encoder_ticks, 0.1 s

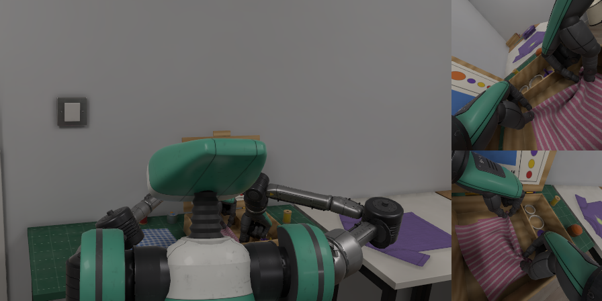R joints 127 64 -96 123 -106 87 -77, 540 -205 812, -5 28 -96, 75 -62 -22, 0, tips 15 39 124, 16 59 125, 6 45 65, -10 42 58, -22 41 52. L joints 103 -7 -61 41 90 -62 -42, 673 -186 814, 7 -20 -98, -18 96 -21, 0, tips 16 -36 125, 17 -53 126, 6 -44 66, -10 -42 58, -22 -41 52. Torso joints 76. Base. Camera -799 210 1502, 93 -24 -28, -22 -97 8
3494,2775,952,3445,842,3041,1172,0,15,39,124,16,59,125,6,45,65,-10,42,58,-22,41,52,3216,1965,1352,2516,3074,1346,1574,0,16,-36,125,17,-53,126,6,-44,66,-10,-42,58,-22,-41,52,76,0,0,2048

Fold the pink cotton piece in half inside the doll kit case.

3497,2770,955,3445,847,3046,1175,47,15,3,124,15,90,125,6,44,74,-10,42,62,-21,39,59,3231,1981,1315,2529,3116,1357,1579,46,15,-4,125,15,-91,126,6,-44,73,-10,-41,63,-21,-40,58,76,0,0,2048
